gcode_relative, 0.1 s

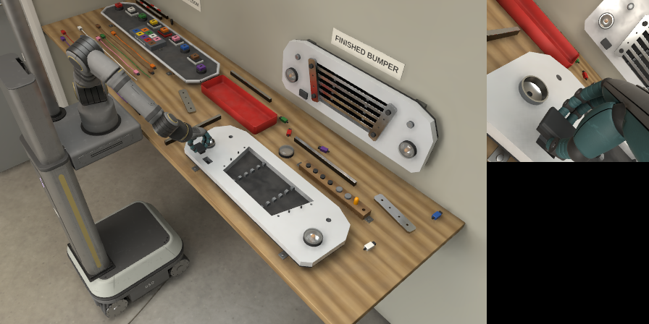R 266 -362 111, 10 1 -99, 99 1 10, 25, tips 13 20 104, 20 58 105, 6 58 105. Base. Camera -323 -1352 1162, 44 56 -70, 78 -62 0

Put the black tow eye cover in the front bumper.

G91 G1 X0.6 Y-3.4 Z-8.1 A0.0 B0.3 C0.0 S10.7
